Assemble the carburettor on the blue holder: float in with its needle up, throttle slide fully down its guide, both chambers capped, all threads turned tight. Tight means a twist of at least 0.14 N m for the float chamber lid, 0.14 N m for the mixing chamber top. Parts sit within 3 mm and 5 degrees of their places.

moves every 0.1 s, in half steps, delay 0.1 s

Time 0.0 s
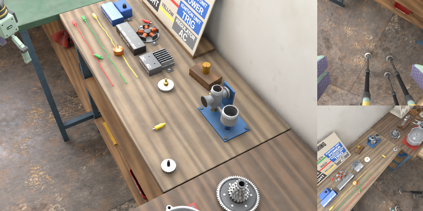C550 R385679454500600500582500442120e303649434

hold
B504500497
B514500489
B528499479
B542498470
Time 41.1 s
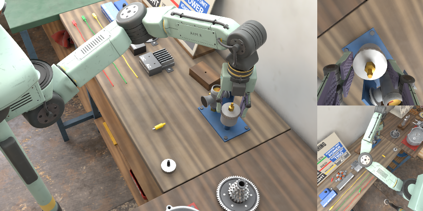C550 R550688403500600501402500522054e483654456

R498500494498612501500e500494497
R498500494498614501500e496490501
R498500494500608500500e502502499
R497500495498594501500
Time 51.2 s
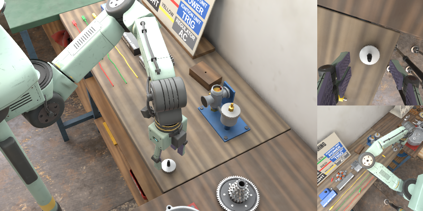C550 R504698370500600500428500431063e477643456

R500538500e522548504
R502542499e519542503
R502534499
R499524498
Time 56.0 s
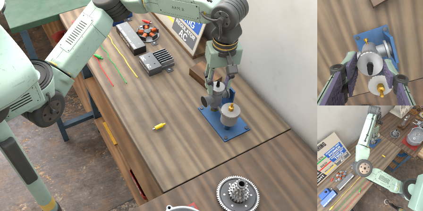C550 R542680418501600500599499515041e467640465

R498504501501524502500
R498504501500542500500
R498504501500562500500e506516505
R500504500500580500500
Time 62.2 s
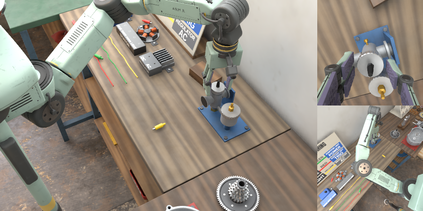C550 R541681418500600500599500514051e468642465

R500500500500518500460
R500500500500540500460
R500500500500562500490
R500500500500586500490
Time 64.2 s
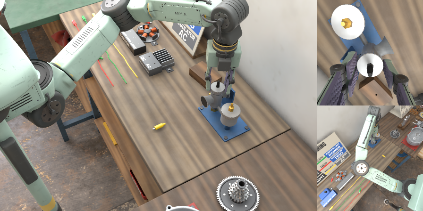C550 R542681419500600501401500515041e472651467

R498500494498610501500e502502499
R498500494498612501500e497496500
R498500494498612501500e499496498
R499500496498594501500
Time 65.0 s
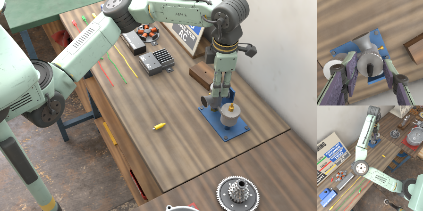C550 R542682418501600500498500600041e473652467

hold
R498500497498492501510
R498500497498480501500
R498500497500460500500
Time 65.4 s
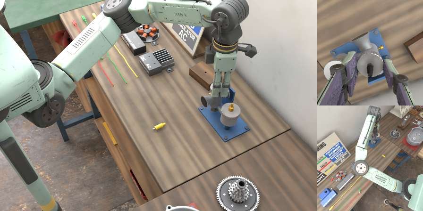C550 R542682418501600500497500600041e473652467

R499500498500436500500e493482497
R500502500498414501500
R501500502500396500500e488474496
R501500502500390500500
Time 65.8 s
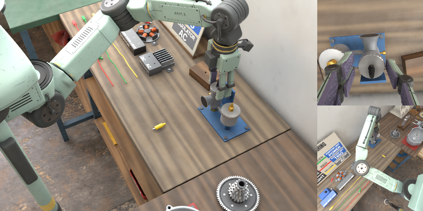C550 R541682418500600500453500588051e471650467

R500498500500388500500e487468495
R500500500500388500500
R500500500500388500500
R500500500500390500500e494492499
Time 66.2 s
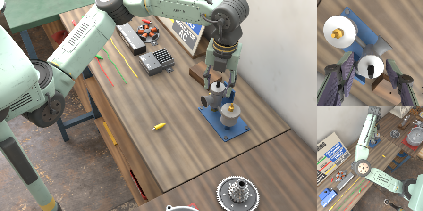C550 R542682418500600500403500523051e469643466

R500500500500386500500
R500500500500386500500e501504502
R500500500500390500500
R500500500500386500500e501506502
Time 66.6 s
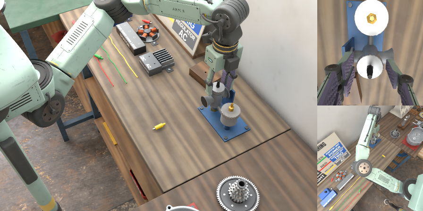C550 R542682418500600500418500442051e468642466

R500498500500388500500
R500500500499390498500e498500501
R500500500500390500500
R500500500500388500500e501504502
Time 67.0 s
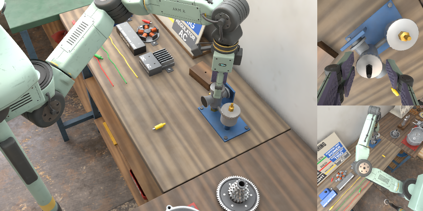C550 R542682418500600500491500400051e468642466

R500500500500388500500
R500502500500388500500e501506502
R500500500500388500500
R500500500500388500500e500498500
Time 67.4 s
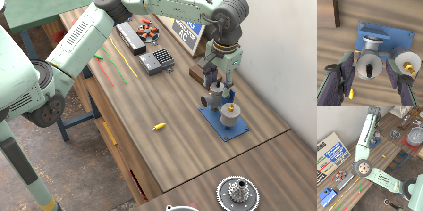C550 R542682418500600500569500427051e468642466

R500498500500390500500e501502502
R499500498500406500500
R500500500500428500500
R500500500500460500500
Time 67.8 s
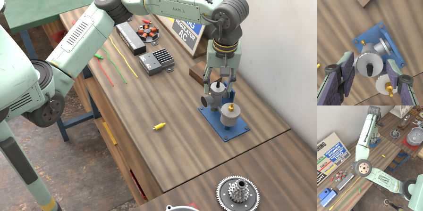C550 R542682418500600500600500498051e468641465

R500500500500488500500
hold
hold
R500500500500508500460
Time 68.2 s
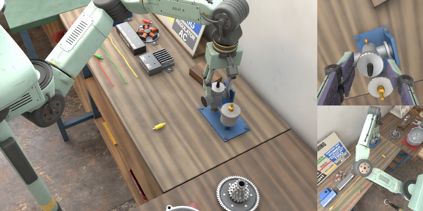C550 R542682418500600500599500516051e467640465

R500500500500518500460
R500500500500540500460
R500500500500562500460e505514504
R500500500500586500490
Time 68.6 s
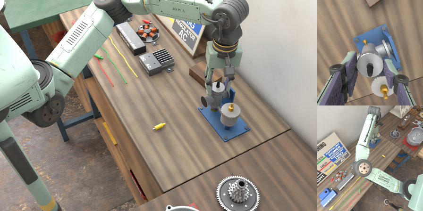C550 R542682418500600500600500500042e468642466

R500500500500604500490e512526506
R502500499500610500490
R502500499500612500500e512528504
R502500499500614500500
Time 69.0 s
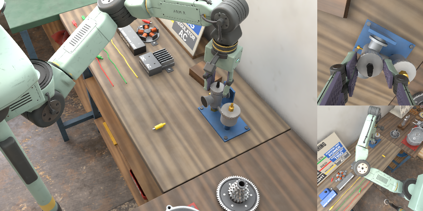C550 R541682418500600500574500433041e470647467

R502500499500612500500e511524502
R503500498500610500500e499496498
R503500498500614500500e499496498
R503500498500612500500e500502500
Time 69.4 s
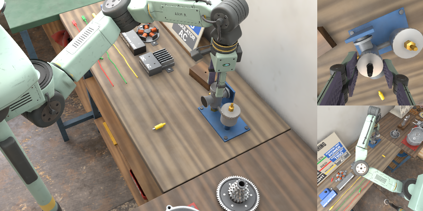C550 R541682418500600500498500400041e472651467

R502500496499612498500e497494500
R502500496499614498500
R502500496498614501500e502502499
R502500496498614501500e499494498
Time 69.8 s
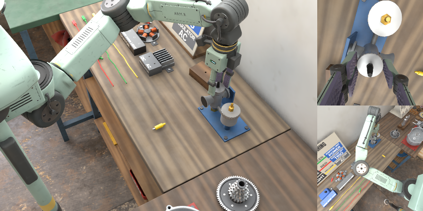C550 R541682418500600501423500436041e472652467

R501500494499612498500e501504502
R501500494497612500500e497494500
R501500494498614501500e499496498
R501500494500614500500e504508499
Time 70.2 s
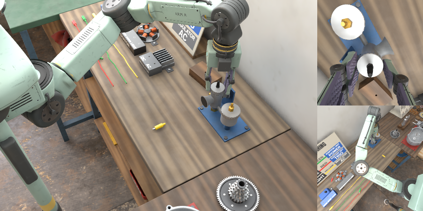C550 R542682418500600500401500516041e472651467

R499500496498612501500e500500500
R499500496498616501500e500502500
R499500496498608501500e500500500
R499500496498592501500e496492501
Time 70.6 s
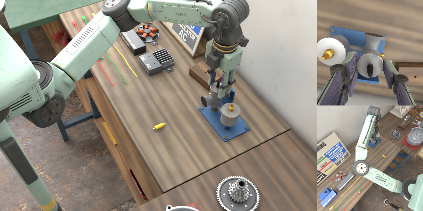C550 R542682418500600501449500586041e472651467

R499500496500572500500
R498500497500540500500
hold
R498500497498502501500
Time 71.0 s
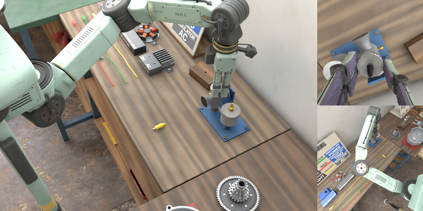C550 R542682418500600501499499600041e472651467

hold
R498500497500498500510
R498500497500492500500
R499500498498480501500e494490499
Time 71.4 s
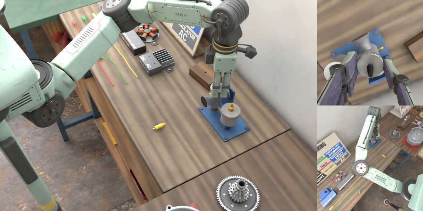C550 R542682418500600501499499600044e472651467

R500500500498460501500
R500500500500438500500
R500500500500412500500e489478498
R500500500500394500500
